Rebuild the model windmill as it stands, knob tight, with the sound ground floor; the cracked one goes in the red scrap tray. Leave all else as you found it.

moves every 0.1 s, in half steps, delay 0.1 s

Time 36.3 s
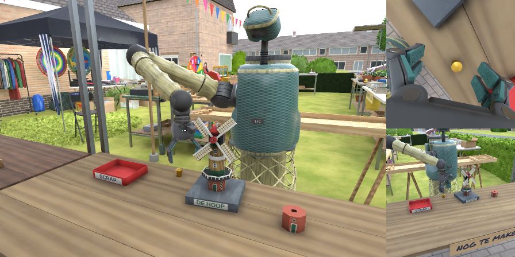C514 R491589480503599484402500481102e428485582

R571466475471548498500e559414468
R567470474472546500500e560426458
R565474473471544502500e561442446
R564476470473542505500e565450432
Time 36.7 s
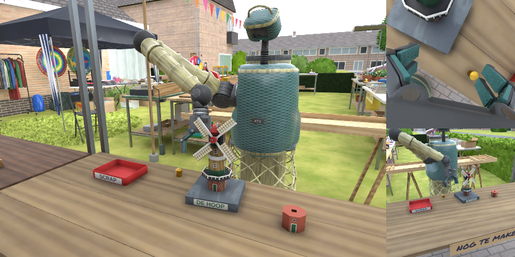C514 R506582475493593464402500518112e439469575

R566476467473542509500e578454416
R567480463472546513500e595458399
R566484460471546515500e597478387
R559490460470544517500e578514380
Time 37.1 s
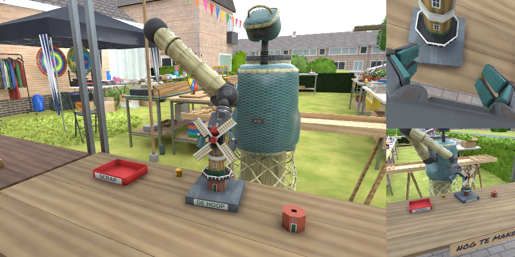C514 R520577467471582451413499550112e456458557

R551494459472544519500e581528378
R542502456475544521500e607516382
R536506454478544524500e628508389
R529512457480542525500e628516400
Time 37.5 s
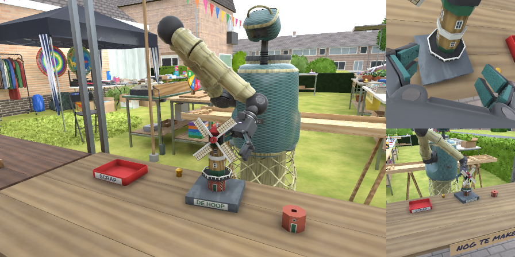C514 R530576458443566451434500575112e477461531

R515518459483540524500e615528414
R505518468489530519500e585528437
R504508484494514511500
R499502497499504504500
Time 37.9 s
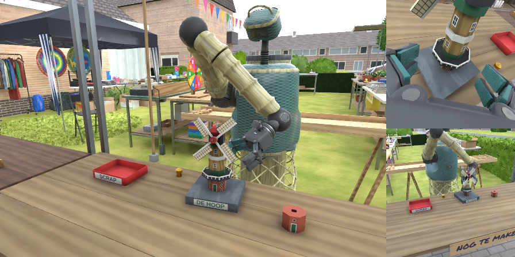C514 R534580450423550462456500590112e500466512

R497498503
hold
R492500497
R474504488
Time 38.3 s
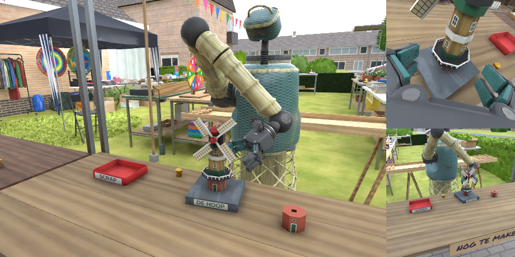C514 R534579450422550462456500590112e502466511

R458506482
R450508479500498500500e464508510
R450506479
R456506480
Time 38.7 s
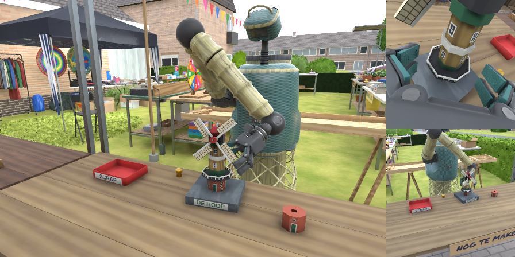C514 R524581446422550462456500590112e497467513

R464504482
R468504484
R474504488
R487502495
